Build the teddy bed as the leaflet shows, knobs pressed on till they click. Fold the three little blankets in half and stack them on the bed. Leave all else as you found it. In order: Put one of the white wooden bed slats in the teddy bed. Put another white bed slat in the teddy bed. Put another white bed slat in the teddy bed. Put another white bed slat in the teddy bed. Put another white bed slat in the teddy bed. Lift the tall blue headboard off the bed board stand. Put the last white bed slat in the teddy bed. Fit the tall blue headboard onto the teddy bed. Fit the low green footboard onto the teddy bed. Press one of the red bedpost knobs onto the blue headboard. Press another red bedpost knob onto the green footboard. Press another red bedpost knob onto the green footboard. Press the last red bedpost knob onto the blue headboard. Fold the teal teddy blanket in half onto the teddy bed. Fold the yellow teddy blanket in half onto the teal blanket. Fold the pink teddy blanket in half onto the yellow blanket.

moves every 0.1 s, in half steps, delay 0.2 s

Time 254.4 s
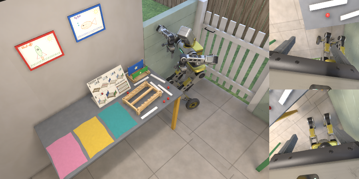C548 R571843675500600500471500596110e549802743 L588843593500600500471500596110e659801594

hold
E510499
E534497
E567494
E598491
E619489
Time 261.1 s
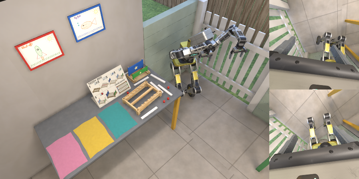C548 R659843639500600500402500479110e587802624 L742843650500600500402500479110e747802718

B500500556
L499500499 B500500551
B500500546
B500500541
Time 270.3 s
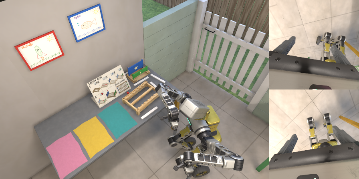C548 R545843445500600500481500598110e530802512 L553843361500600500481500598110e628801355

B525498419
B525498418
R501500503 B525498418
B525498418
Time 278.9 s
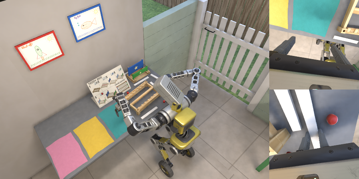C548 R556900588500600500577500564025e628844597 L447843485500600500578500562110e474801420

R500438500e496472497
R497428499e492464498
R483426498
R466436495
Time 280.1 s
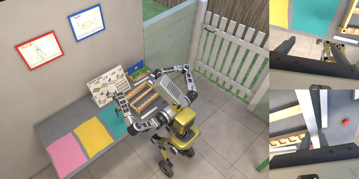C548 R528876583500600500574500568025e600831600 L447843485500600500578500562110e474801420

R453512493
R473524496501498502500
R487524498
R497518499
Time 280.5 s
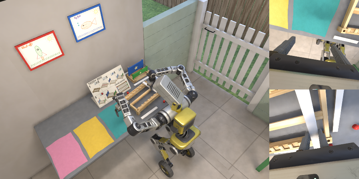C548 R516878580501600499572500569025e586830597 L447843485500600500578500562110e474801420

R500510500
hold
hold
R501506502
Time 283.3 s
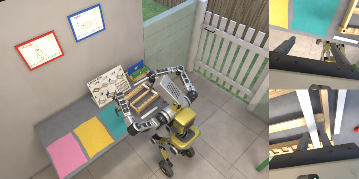C548 R516879582500600500572500570035e586832597 L447843485500600500578500562110e474801420

R560502557500510500500
R553524549500510500500
R543548538499508498500
R523562522
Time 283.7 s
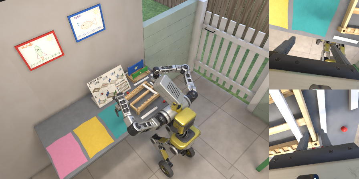C548 R528877593499600500577501564035e600832600 L447843485500600500578500562110e474801420

R508566507
R501558502
R500544500
R500536500
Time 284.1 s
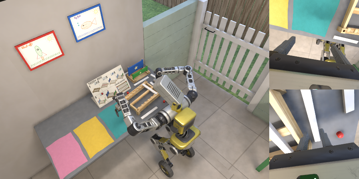C548 R534890599500600499579500561035e606838601 L447843485500600500578500562110e474801419

R499532498e498508501
R500526500e500500500
R500520500e500502500
R500510500e500504500
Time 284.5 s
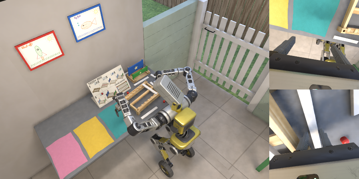C548 R534899599500600499579500561035e606842601 L447843485500600500578500562110e474801419

Re500504500
hold
R500500500
R500500500500500500494
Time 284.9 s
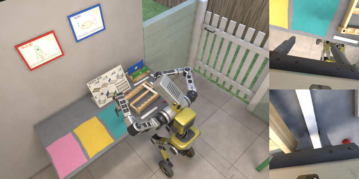C548 R534902599500600500579500561035e606842601 L447843485500600500578500562110e474801420

hold
R500500500500500500494
hold
R500500500500500500494
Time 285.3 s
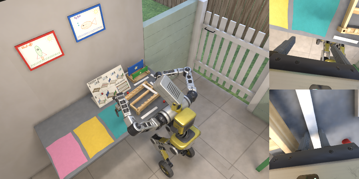C548 R534902599500600500579500561029e606842601 L447843485500600500578500562110e474801420

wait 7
R500492500
R500482500
R500466500
R500452500
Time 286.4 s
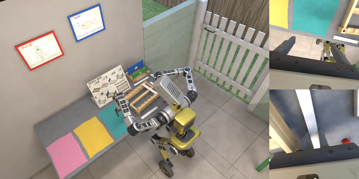C548 R534900599500600499579500561025e606842601 L447843485500600500578500562110e474802420

R500438500
R497428499
R493426495
R485430485e481464494
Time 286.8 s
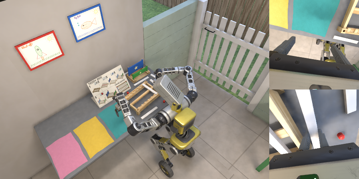C548 R534889599500600500579500561025e606838601 L447843485500600500578500562110e474802420

R467452468502496499500e465468494
R450478452502494499500e444480493
R441494445500492500500e439488492
R440498443498492501500
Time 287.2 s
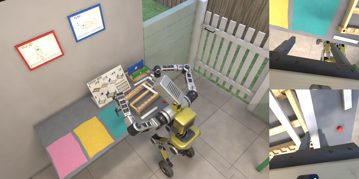C548 R528876593500600500578500563025e601831600 L447843485500600500578500562110e474801420

R441498445500494500500
R441498445501494502500
R448500448501494502500
R455504458500494500500
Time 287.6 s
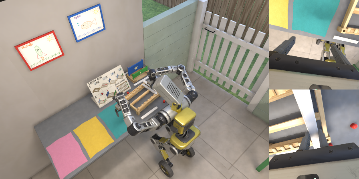C548 R515875581501600500575499567025e587829597 L447843485500600500578500562110e474801420

R470516473498496501500
R485526485
R494526494
R499520498e500500500
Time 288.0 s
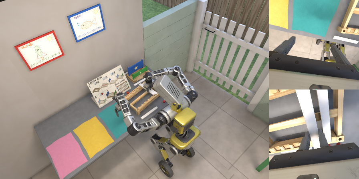C548 R507878573500600500572500569025e576829594 L447843485500600500578500562110e474801420

R500510500e502494499
hold
hold
R499504503
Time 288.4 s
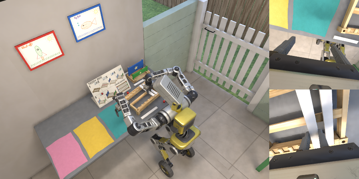C548 R506881572500600500572500569025e575830594 L447843485500600500578500562110e474801420

R499508503
R501510502
R501510502
R500510500
R500510500
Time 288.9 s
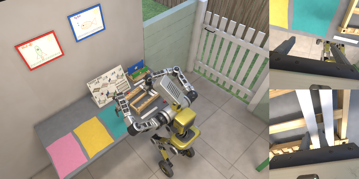C548 R506883573500600500572500569025e575831594 L447843485500600500578500562110e474801420

R500510500
R500508500
hold
hold
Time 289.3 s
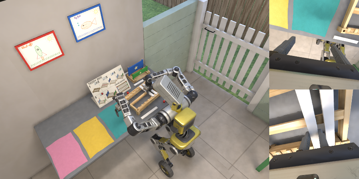C548 R506885573500600500572500569025e575832594 L447843485500600500578500562110e474801420

R500500500
hold
R500500500500500500510
hold
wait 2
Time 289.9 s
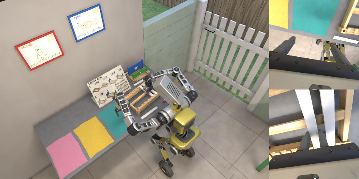C548 R506885573500600500572500569030e575833594 L447843485500600500578500562110e474801420

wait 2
R500492500
R500480500
R502464504
R506456511
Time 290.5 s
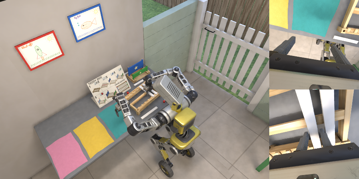C548 R506885573500600500572500569035e575832594 L447843485500600500578500562110e474801420

R520468533
R533484557500498500500
R539494570
R541500573500498500500
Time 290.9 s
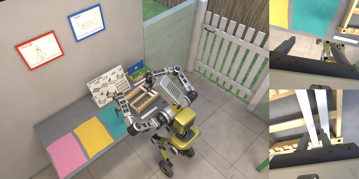C548 R508877576500600500572500569035e578829594 L447843485500600500578500562110e474801420

R541502573
R543502572502498499500e546502510
R543502572502496499500e542500507
R541500573
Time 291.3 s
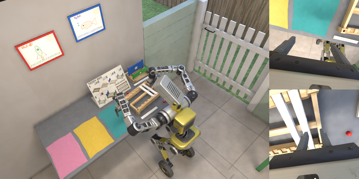C548 R517876592499600499571501571035e589832598 L447843485500600500578500562110e474801420

R541502573500498500500
R540502572500498500500
R541502573
R543502572500498500500
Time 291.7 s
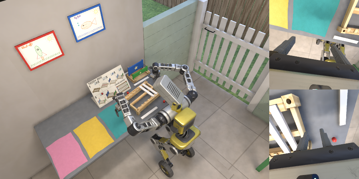C548 R527877609500600500569501572035e597833600 L447843485500600500578500562110e474801420

R543504572
R539508570502498499500e512500501
R534528559
R524548546502498499500
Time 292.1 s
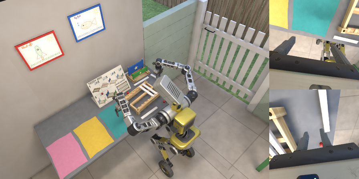C548 R536877625499600499568501573035e603835600 L447843485500600500578500562110e474801420

R513564525
R504564507500500500500
R500554500
R500542500
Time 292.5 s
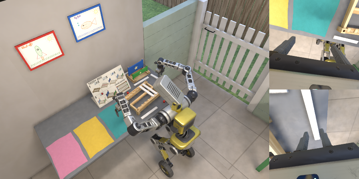C548 R541887635500600500567500574035e604839601 L447843485500600500578500562110e474801420

R499536498
R499532498
R500526500
R500520500
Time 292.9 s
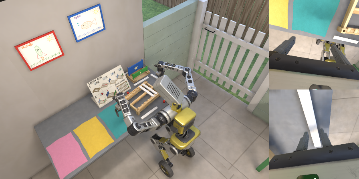C548 R541897635500600500567500574035e605844602 L447843485500600500578500562110e474801420

R500510500
hold
hold
R500500500500500500494
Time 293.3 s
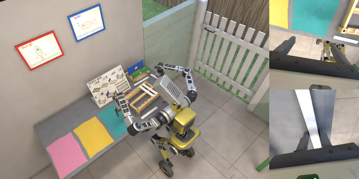C548 R541902635500600500567500574035e605845602 L447843485500600500578500562110e474801420

hold
R500500500500500500494
hold
R500500500500500500494
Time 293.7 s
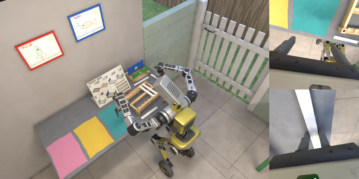C548 R541902635500600500567500574029e605845602 L447843485500600500578500562110e474801420

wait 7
R500490500
R500478500e499482498
R500462500
R500446500
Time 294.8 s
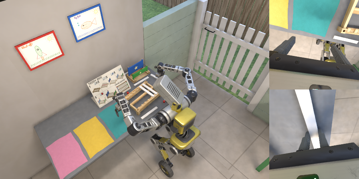C548 R541901635500600500567500574025e605845602 L447843485500600500578500562110e474801420

R500432500
R499422498
R490424485
R481436469
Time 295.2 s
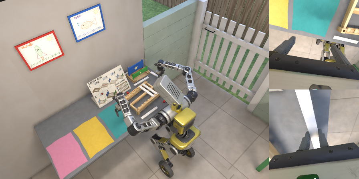C548 R541890635500600500567500574025e605840601 L447843485500600500578500562110e474802420

R468462449500502500500
R458486434e486486499
R454498427500502500500e481488499
R453500425e474490498
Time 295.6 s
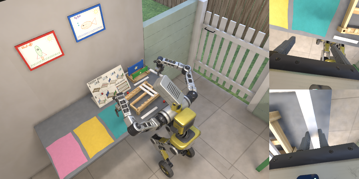C548 R537876628500600500568500574025e602835600 L447843485500600500578500562110e474802420

R453500428498502501500
R453498428498502501500
R454500427500502500500
R454500427500502500500
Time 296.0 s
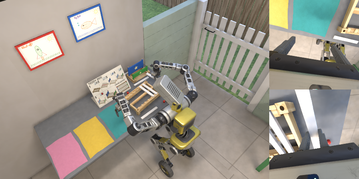C548 R527876612500600500569500573025e597832600 L447843485500600500578500562110e474801420

R454498427
R454498427498502501500e457486487
R454500427
R454498427500502500500
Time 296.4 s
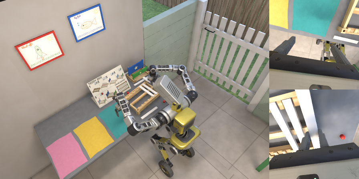C548 R517876595500600500570500572025e588831598 L447843485500600500578500562110e474801420

R454500427500502500500
R454500427
R457500432500502500500
R462502441
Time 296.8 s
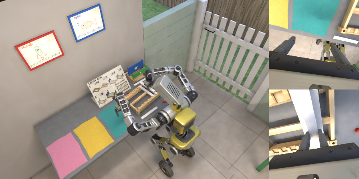C548 R507875579500600500571500570025e577829594 L447843485500600500578500562110e474801420

R474512459e471498484
R485524476e485504492
R494526489e496510500
R498522496e499510503
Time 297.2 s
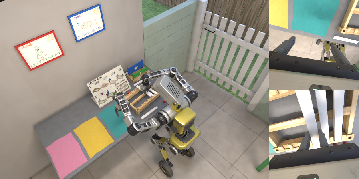C548 R499877566501600500572500570025e567828589 L447843485500600500578500562110e474801420

R501512502
hold
R500500500
hold
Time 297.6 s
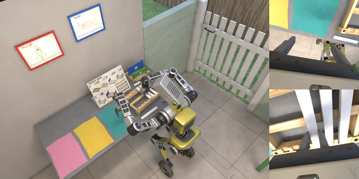C548 R498881565500600500572500570025e566830589 L447843485500600500578500562110e474801419

R500500500
R500504500
R499508498
R499510498
R500510500
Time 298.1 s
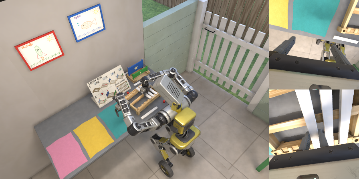C548 R498882565500600500572500570025e566830589 L447843485500600500578500562110e474801419

R498510501
R498510501
R500508500
R502508499
